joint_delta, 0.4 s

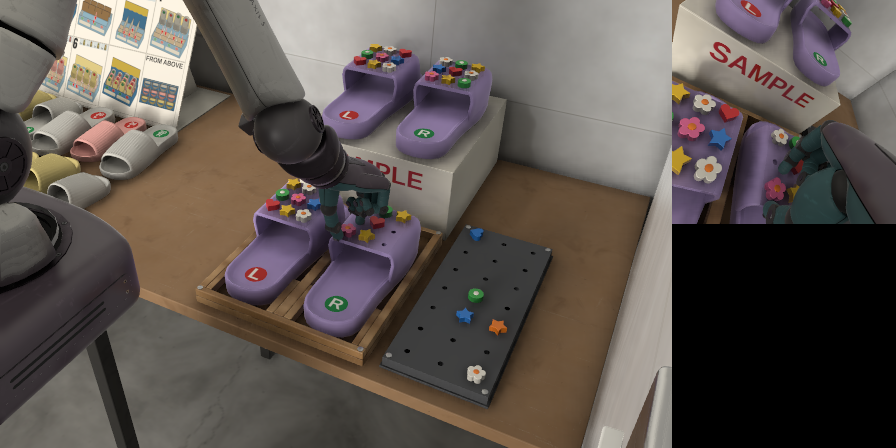R joints 0 47 -32 124 -40 -36 44, 462 -172 84, 3 -1 -100, 96 -27 3, 18, tips 15 24 125, 15 70 126, 6 43 73, -10 41 66, -21 40 59. Torso joints 747. Base. Camera -233 -516 656, 71 37 -59, 46 -89 0

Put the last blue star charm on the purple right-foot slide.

R514455502504450527518499t500500500i500500500m500500501r500500500l500499501 B500500500
